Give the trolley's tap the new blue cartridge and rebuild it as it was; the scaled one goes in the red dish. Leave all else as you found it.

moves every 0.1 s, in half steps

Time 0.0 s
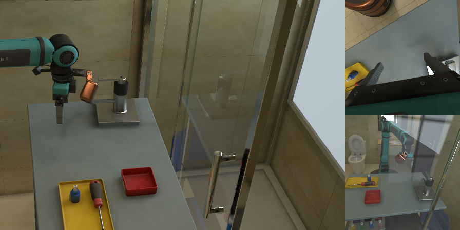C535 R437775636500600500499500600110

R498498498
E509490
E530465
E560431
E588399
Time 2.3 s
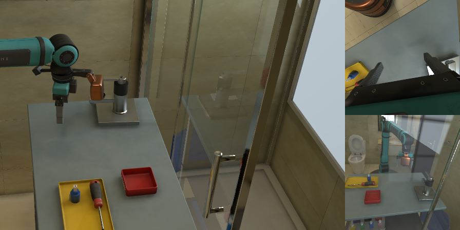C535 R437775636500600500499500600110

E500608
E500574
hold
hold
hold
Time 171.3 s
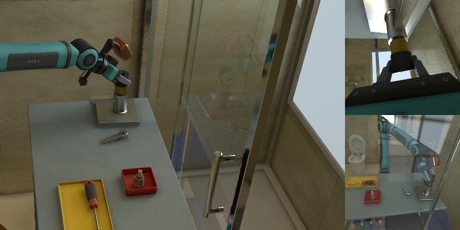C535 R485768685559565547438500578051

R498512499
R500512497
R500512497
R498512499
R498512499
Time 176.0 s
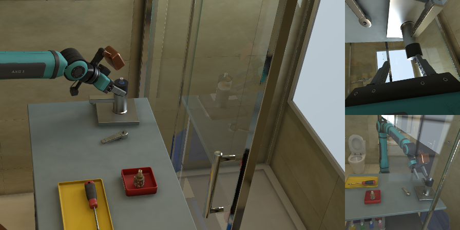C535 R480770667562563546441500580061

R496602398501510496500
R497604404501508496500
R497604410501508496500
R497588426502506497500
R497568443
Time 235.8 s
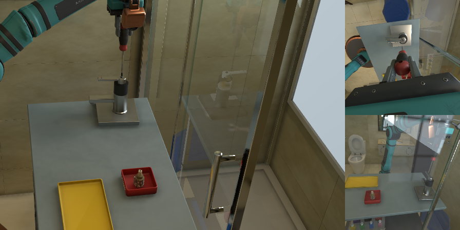C535 R482720676502600495594500535031

R485546359474504490500
R487558354472504489500
R488562353472504490500
R487562353472504490500
R487560351472504490500
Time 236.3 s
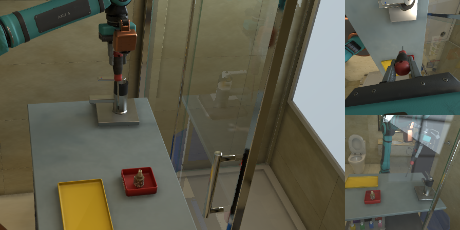C535 R479732646508597477595500533031

R486560351470504489500
R487560352470504490500
R486562352470504490500
R486560352472504491500
R485560350471504491500
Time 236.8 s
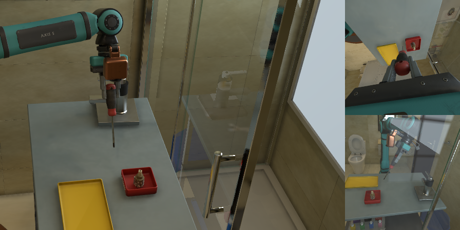C535 R477746616514589457595500530031

R486560353471504491500
R487560354471504491500
R486560354469504491500
R485560354469504491500
R484558354469504491500
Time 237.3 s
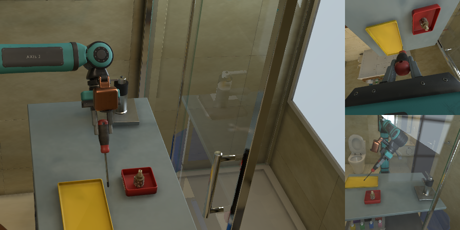C535 R474758586517578440596500527031

R486558359471504492500
R487558368473504492500
R489558395479502494500
R490558427485502496500
R494558459
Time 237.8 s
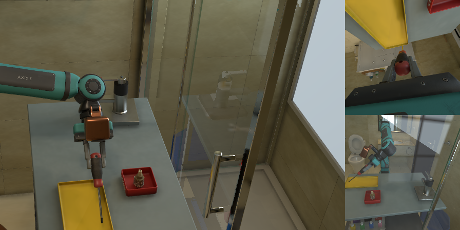C535 R472771563519567428597500525031

R499556481
R498538493
hold
R496504499
hold
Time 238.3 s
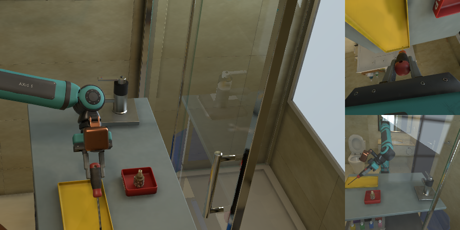C535 R472777562519566427597500525031

hold
hold
hold
R500498502
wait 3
R498498501
hold
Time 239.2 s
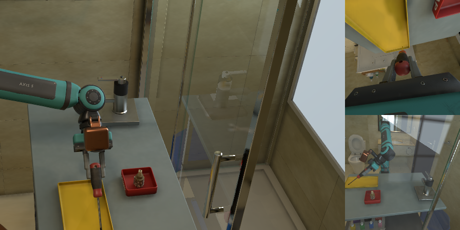C535 R472777562519566427597500525031

hold
hold
R494510509498500500506
R490524516
R487540526
R488548530500500500506
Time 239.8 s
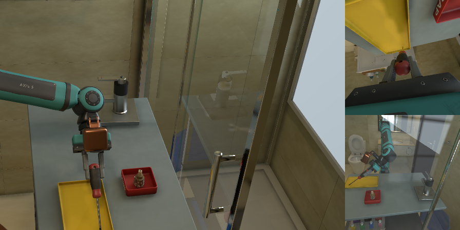C535 R471780564519565426597500525032

R490556530504500501506
R491558529
R492560525
R493562521
R494558515
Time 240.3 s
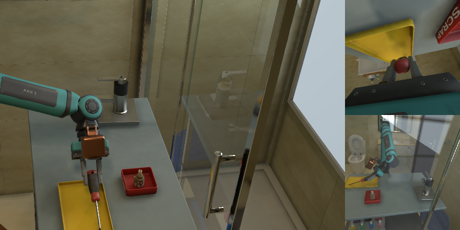C535 R470793570519565427597500525032

R495554511
R496542507
R497532505
R498518501
hold
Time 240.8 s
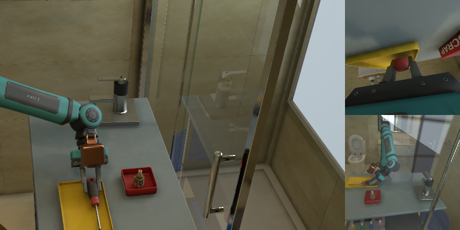C535 R469801572519565427597500525032

R498502499
hold
hold
R498500499502502501515
hold
hold
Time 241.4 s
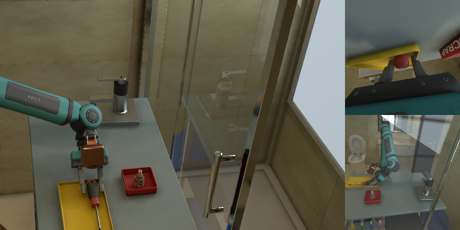C535 R469802572519566427597500525046

hold
hold
hold
hold
R497470505
R495440511500498500500
